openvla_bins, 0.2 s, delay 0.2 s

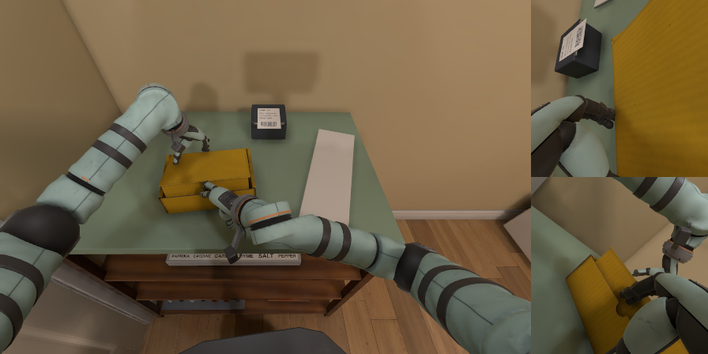R -117 74 555, -31 36 88, -64 -76 8, 81, tips 13 -11 103, 17 89 104, 3 90 105. L -207 -59 654, -33 65 68, -62 40 -67, 81, tips 12 10 101, 18 -89 104, 3 -89 105. Base. Camera 541, 1 -65 -76

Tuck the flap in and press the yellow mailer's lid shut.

130 130 122 128 128 128 255 128 128 128 128 128 128 128 128 128 128 128 129 134 130 125 228 129 128 128 128 128 128 128 128 128 128 128 128
